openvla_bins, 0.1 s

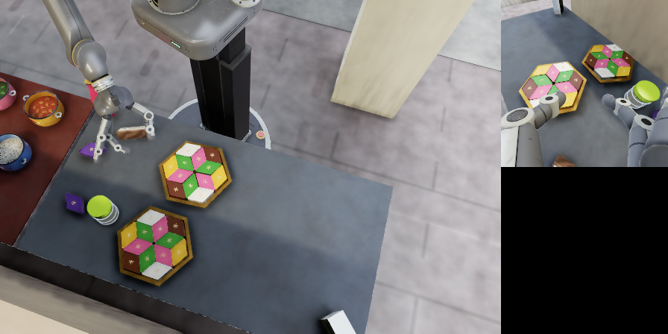R -347 -80 1160, 41 85 34, -84 50 -23, 62, tips 0 -44 176, 30 124 157, 0 41 178, -30 125 157. Camera 2034, 2 -40 -92

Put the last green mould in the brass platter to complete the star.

done
